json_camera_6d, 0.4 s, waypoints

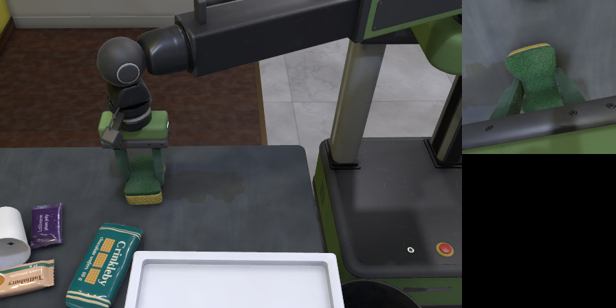R -162 44 926, 1 71 70, -100 1 0, 49. Camera 702, 1 -71 -70
{"arm": {"position": [-0.162, 0.044, 0.926], "rotation": [0.006, 0.701, -0.713, -1.000, 0.010, 0.002], "gripper": 0.049}}

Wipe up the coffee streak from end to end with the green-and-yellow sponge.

{"arm": {"position": [-0.184, 0.044, 0.926], "rotation": [0.011, 0.701, -0.713, -1.000, 0.007, -0.008], "gripper": 0.047}}
